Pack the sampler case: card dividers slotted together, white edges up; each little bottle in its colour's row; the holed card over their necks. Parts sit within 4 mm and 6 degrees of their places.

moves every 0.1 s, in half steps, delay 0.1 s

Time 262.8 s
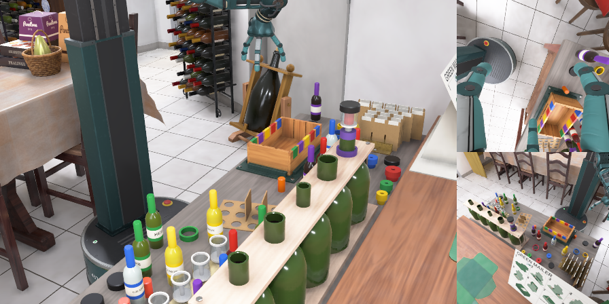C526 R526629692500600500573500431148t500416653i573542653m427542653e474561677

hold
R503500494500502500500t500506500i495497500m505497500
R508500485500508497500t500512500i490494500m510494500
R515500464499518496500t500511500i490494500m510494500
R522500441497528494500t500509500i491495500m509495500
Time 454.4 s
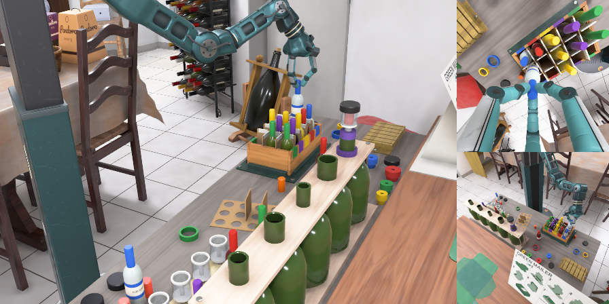C526 R552634631500600500400500508011t500486651i511507651m487507651e478591601

R498570499i473489482m527487482
R498554499t500512494i485494492m514493492
R498538499t500499500i499500500m501500500
R500518500i501500500m499500500
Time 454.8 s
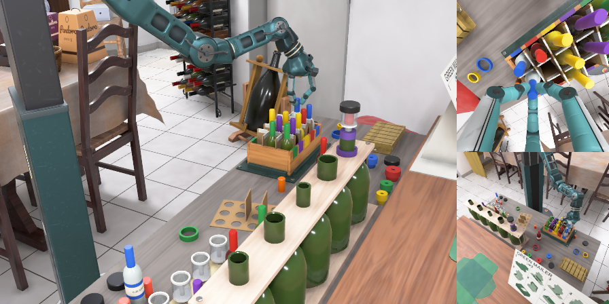C526 R551648631500600500400500508012t500486652i512507652m487508651e476593600

R500506500t500499500i501501500m499501500
Rt500499499
hold
Ri500500499m500500499
R500492500t500498500i503501499m498501499
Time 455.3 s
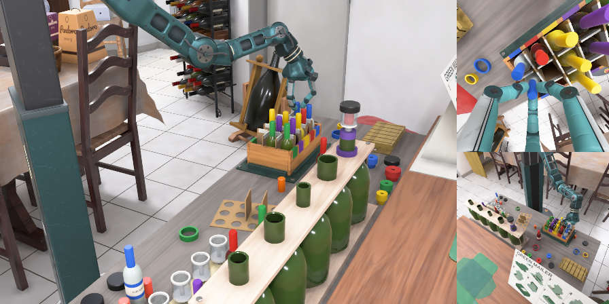C526 R551649631500600500400500508017t500483651i513508652m485509652e476593600

R500476500m497502499
R499458497500502500500t500496500i505503500m496503500
R498442492500508500500t500496501i505503501m496502501
R490442481500512500500m498501501
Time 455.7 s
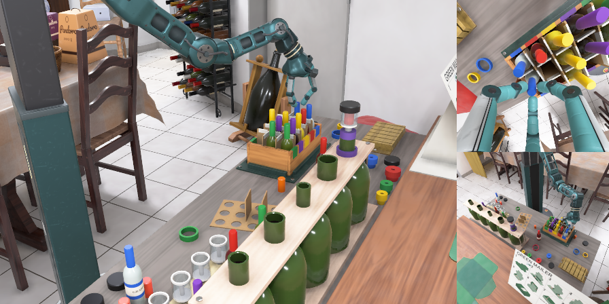C526 R551645631500600500400500509022t500480651i516509651m482510651e476593600

R479450466500516500500t500498501m499501501
R467468444499518502500
R455486424499522502500
R447498408499524502500
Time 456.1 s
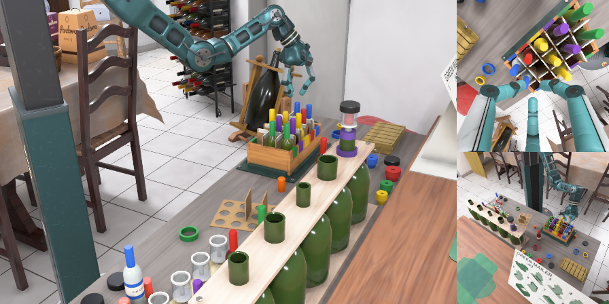C526 R547635624500600500402500519029t500477652i519511652m480512652e474596598

R441502403499526502500
R442500401499526502500
R442502401499526502500
R442502401499526502500
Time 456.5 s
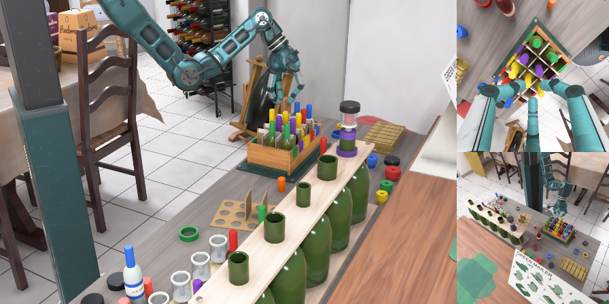C526 R536634605500600501407500536029t500477652i520511652m480512652e465606588

R442502401499526502500
R442502401499526502500
R442502401497526501500
R442502401497526501500
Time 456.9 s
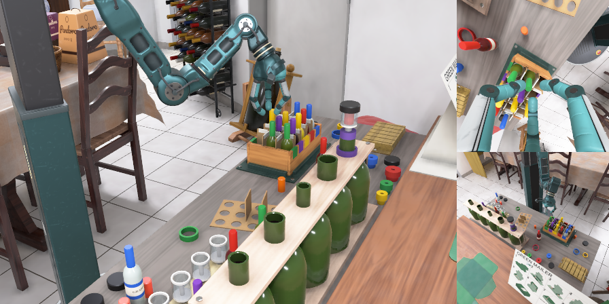C526 R524634585500600501415500553029t500477652i520511652m480512652e456613579

R442502401499526502500
R442502401499526502500
R442500401500526500500
R441500403499526502500
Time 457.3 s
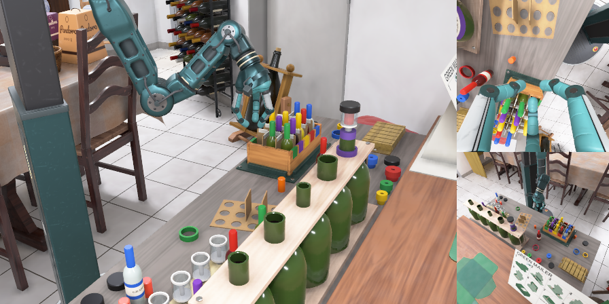C526 R512635564500600501426500568029t500477652i520511652m480512652e447617571

R441502403499526502500
R442502401497526501500
R442502401497526501500
R444500402497524501500
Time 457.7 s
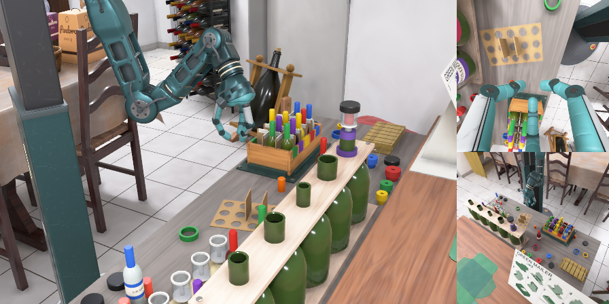C526 R500635544500600501440499580029t500477652i520511652m480512652e439619566

R444500402500524500500
R441502403500526500500
R441502403497526501500
R442502401497526501500
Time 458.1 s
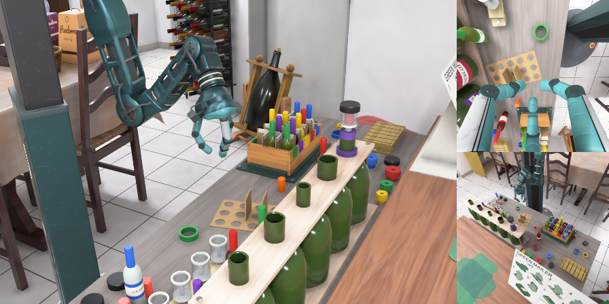C526 R488635524500600501455499589029t500477652i520511652m480512652e435620562

R442500401499526502500
R444500402499526502500
R444500402497526501500
R442502401497526501500
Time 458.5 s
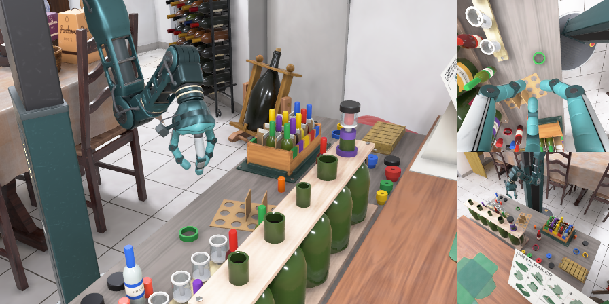C526 R476635504500600501473499596029t500477652i520511652m480512652e434619556

R441502403497526501500
R441500403499526502500
R442500401499526502500
R445500400497526501500
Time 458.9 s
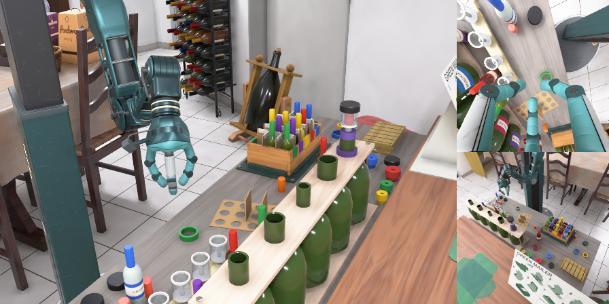C526 R464636484500600501491499600029t500477652i520511652m480512652e435617546

R444502402498526499500
R445500404498526499500
R444500409497524501500
R453510423499520502500
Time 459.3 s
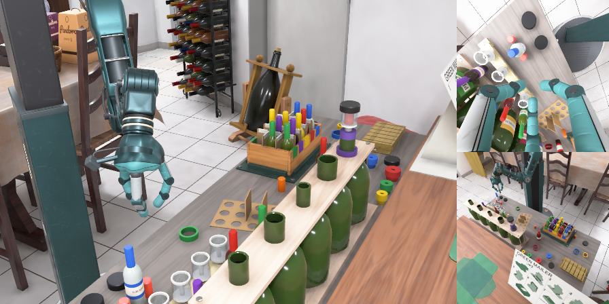C526 R452636463501600501509499600029t500477652i520511652m480512652e434612533

R467524444499518502500
R480534465497514501500
R491534484497510501500
R497526496498506499500
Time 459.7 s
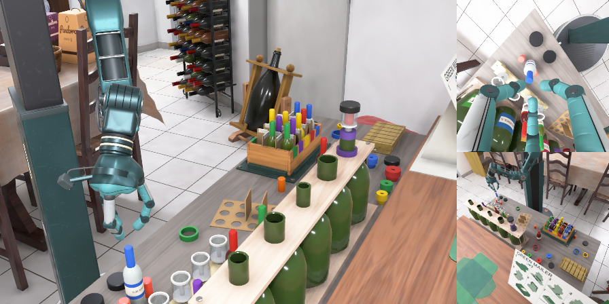C526 R445640450500600501522499597029t500477652i520511652m480512652e433609526

R500514500
hold
hold
hold
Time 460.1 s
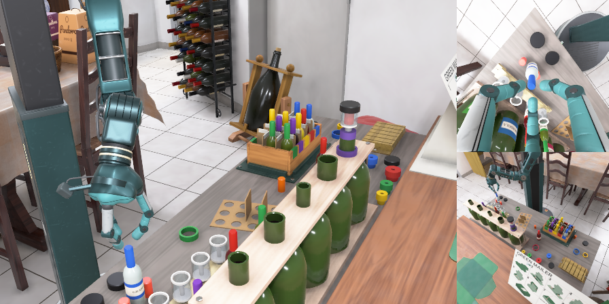C526 R444644450500600500525500597029t500477652i520511652m480512652e432609526

R504512500
R509524500
R509532500
R505532498
